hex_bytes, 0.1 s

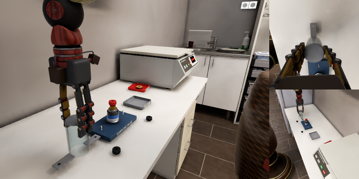R -154 247 402, 0 100 0, -87 -1 50, 56. Base. Camera 1112, 1 34 94, 100 -2 0

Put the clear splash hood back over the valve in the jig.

7118106F98008008009E9800800800
